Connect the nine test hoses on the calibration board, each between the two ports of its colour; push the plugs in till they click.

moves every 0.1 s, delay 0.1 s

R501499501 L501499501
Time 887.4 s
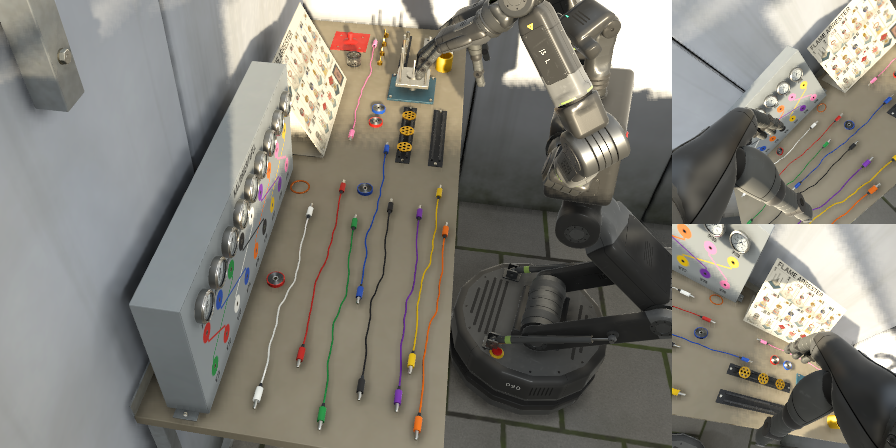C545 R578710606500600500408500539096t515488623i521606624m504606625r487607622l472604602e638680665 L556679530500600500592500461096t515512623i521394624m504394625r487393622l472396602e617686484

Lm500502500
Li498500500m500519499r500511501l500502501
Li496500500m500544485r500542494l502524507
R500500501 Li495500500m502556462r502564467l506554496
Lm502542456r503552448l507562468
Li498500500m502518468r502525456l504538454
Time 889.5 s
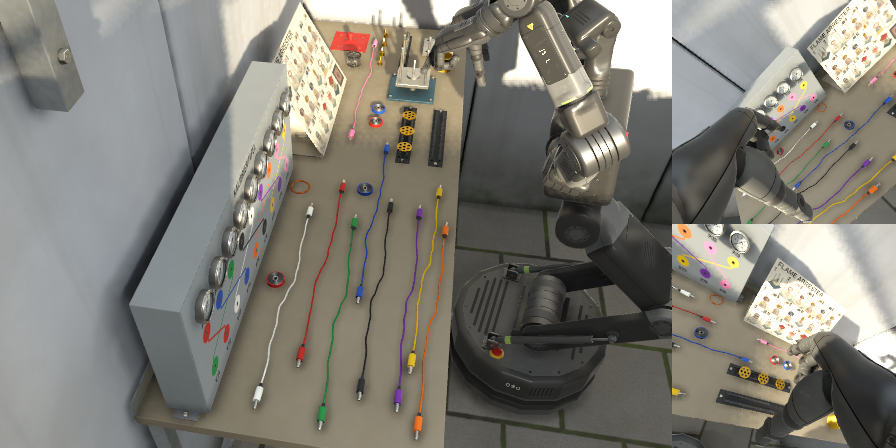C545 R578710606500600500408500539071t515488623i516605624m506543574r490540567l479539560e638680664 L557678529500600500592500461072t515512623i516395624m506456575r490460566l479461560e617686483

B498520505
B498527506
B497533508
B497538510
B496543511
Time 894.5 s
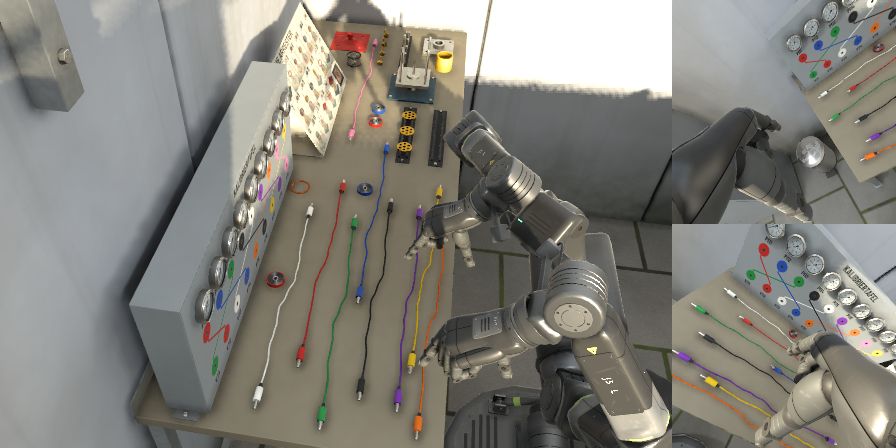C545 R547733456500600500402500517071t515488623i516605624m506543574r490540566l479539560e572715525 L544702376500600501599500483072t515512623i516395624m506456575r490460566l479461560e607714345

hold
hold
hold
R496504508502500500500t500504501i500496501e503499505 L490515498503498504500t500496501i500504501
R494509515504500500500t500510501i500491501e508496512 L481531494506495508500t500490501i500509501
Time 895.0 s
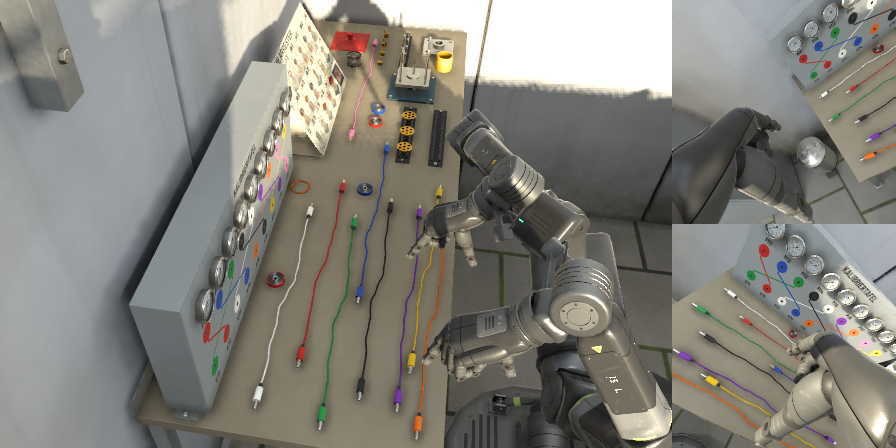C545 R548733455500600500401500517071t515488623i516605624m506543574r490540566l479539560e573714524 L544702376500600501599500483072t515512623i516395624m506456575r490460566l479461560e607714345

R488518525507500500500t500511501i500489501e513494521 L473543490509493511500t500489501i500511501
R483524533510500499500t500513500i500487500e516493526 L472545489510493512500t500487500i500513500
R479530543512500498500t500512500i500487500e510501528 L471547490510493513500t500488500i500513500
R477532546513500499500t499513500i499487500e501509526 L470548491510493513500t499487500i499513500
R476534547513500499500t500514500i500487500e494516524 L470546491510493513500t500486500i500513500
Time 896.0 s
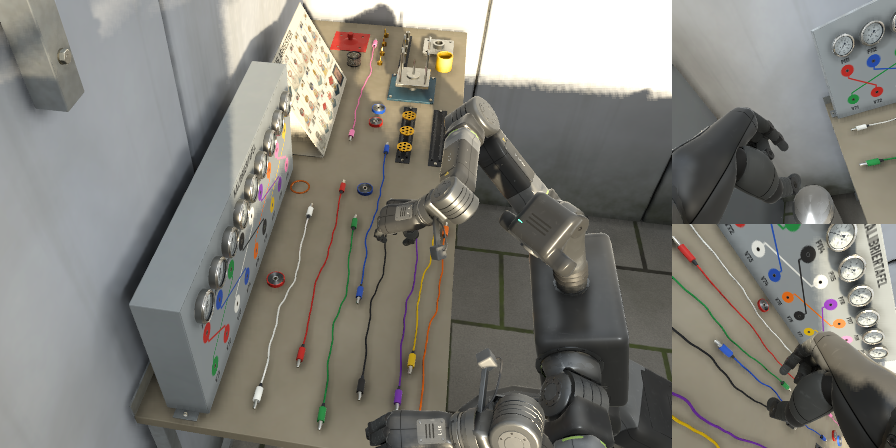C545 R529760494504593537401498517018t515523624i515568625m506543574r490540566l479539560e576720546 L516743369462589526592537509018t515477624i515432625m506456575r490460566l479461560e594766322

R477532545513500499500t500503500i499497500e500511515 L468534509500507507500t500497500i500503500
R477534546513500499500t500503500e495517515 L464533516497512506500t500497500
R477534546513500499500t501507498i501491498m500500499r500501499l500500499e494518514 L462530522494515505500t501493498i501509498m500500499r500500499l500500499
R477534546514500499500t500502500i500499500m500500501r500501500l501500500e494517512 L464528523492516505500t500498500i499501500l501500500
R478533545514500499500m500500501e494517511 L469526519489515504500t500493498i500506498
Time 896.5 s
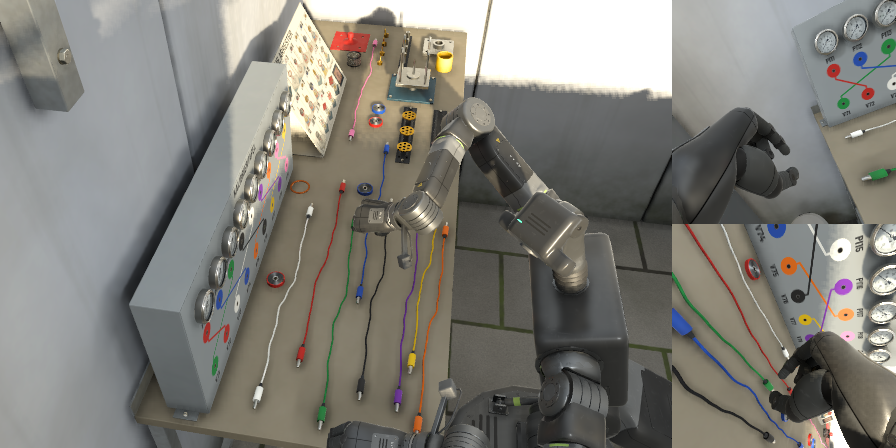C545 R517776516507582557401497517005t515531624i516561625m506543573r490540566l478539559e576726554 L498759376457585531588547493006t515469624i516440625m506456574r490460566l478461559e584785324

R478533545514500499500e493518509 L475525515487512504500t499502501i499496501l500500501
R478532544513500499500e492519508 L482522513486507502500m500500501
R479531541512500499500e493518508 L489518515486502501500t500504501
R484523532509500500500e493517506 L493515519485498499500
R490516522506500500500e495515506 L496516522483495498500
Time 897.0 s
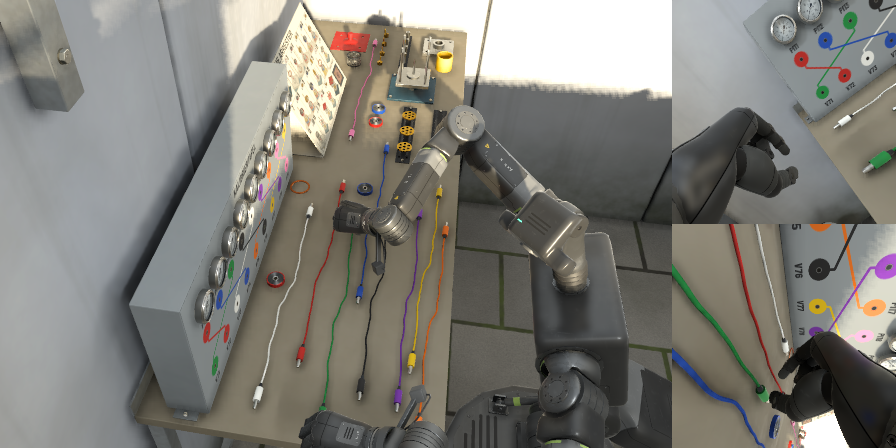C545 R507791538509567573401496516008t515530624i515563625m506543575r490541566l479539560e573734559 L488771383458589517584546471008t515470624i515437625m506456575r490460566l478461560e581782325

R496507511 L498514523481493497500
R500503505502500500500 L499514524481492497500
L499514525481492496500
Rt503500500 L499515526481492496500
R501500500t504500500 L499515525481491496500
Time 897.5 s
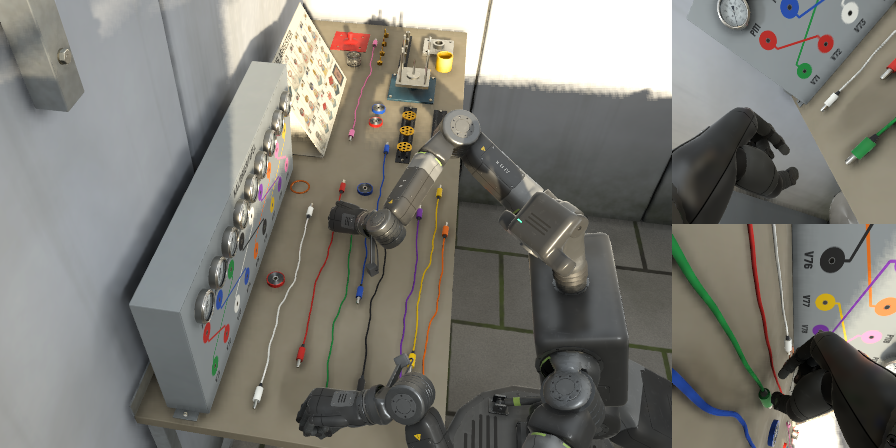C545 R505794542509564577401495516008t512530624i515563625m506543575r490541566l479539560e571738560 L487779393463591485590532469009t515470624i515437625m506456575r490460566l478461560e561788336

L500514525481491497500
Rt505500500 L500514524482492497500
Rt506499501 L500513523483493497500
L499511518486494497500
Rt507499501 L500508514489495498500
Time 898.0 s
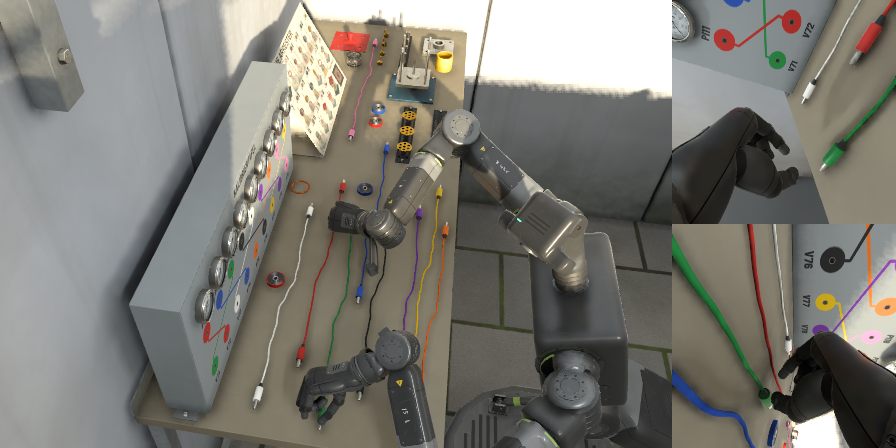C545 R505794542509563577401495516008t513530624i515563625m506543575r490541566l479539560e571738560 L487786403471584454595518474009t515470624i515437625m506456575r490460566l478461560e545788352

L500506510492496498500e489495515
Rt507501500 L500506510493497498500e491491512
L500506511493497499500e492482509
Rt507502499 L500507512492496499500e492473507
L500507512491496498500e492464509
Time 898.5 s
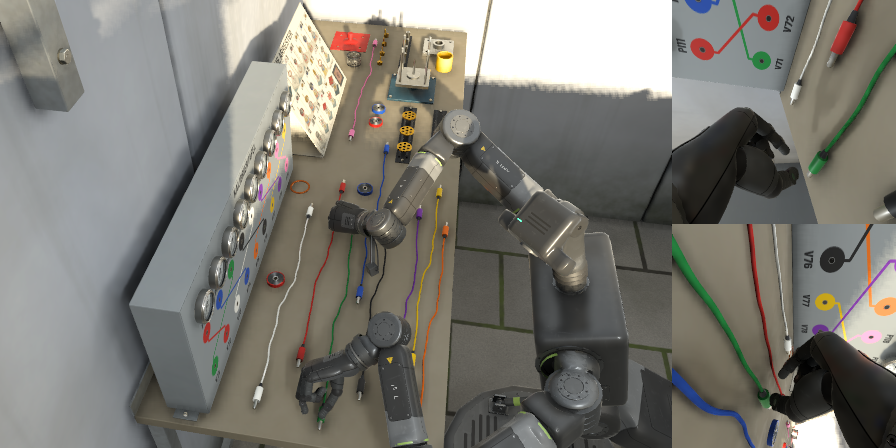C545 R505794542509563577401495516010t513528625i515563625m506543575r490541566l479539560e571738560 L487789407477577441597512478009t515470624i515437625m506456575r490460566l478461560e539784360

Rt508503499 L499508513490495498500e491460513
Rt508504500 L500510515488495497500e490456521
Rt508504500 L499511516488495498500e490457526
L500506511491496498500e493472520
L500503504e497489510
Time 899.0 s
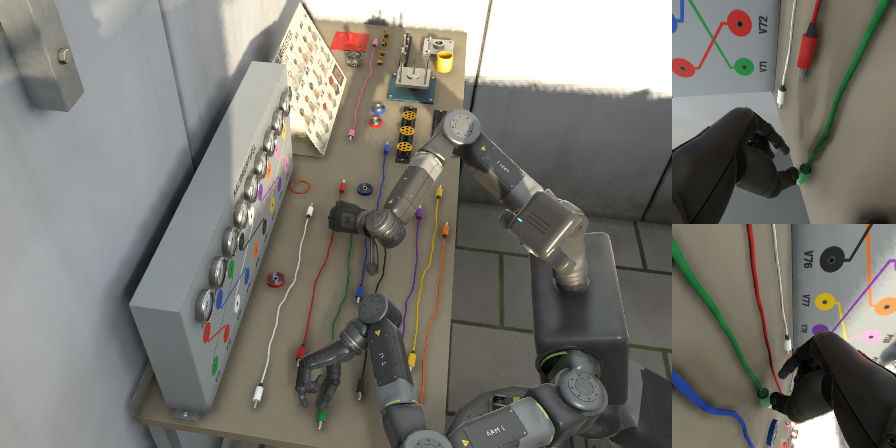C545 R505794542509563577401495516009t514529624i515563625m506543575r490541566l479539560e571738560 L486794414485565426599506485009t514471624i515437625m506456575r490460566l478461560e534765368

Rt509503500 L501501500
Rt509501500
Lt503499500
hold
Rt509500500
Lt504499500
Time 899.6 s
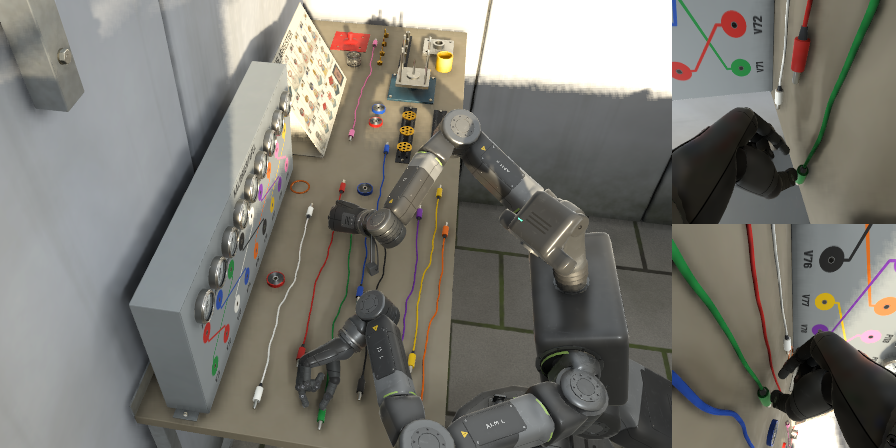C545 R505794542509563577401495516007t514531624i515563625m506543575r490541566l479539560e571738560 L486794414486564424599504486009t513471624i515437625m506456575r490460566l478461560e534762370

R503501498499499501500 L502499499
R507499497t510499500 L506498497501500501500t505499500e502497497
R510501497498498501500 L510498496e504493493
R512504496 L512501495501501501500e504495494
R511508497498499501500t505500500 L510506496t502499500e503498495
R507513497 L506511498e501500498
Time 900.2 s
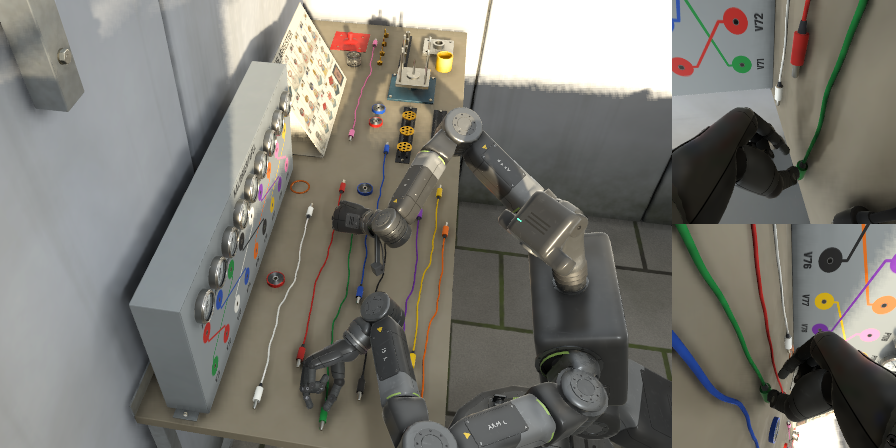C545 R507794542507564576401494514008t518530624i515563625m506543575r490541566l479539560e573738562 L489794413486564425599505486009t517470624i515437625m506456575r490460566l478461560e535760368

R502514499t505501500 L502512499t501499501e500499501
R500510499t499501500 L500511500e500496502
L500505500t501500500e501494500
Lt503501500e500499501
Lt505502500
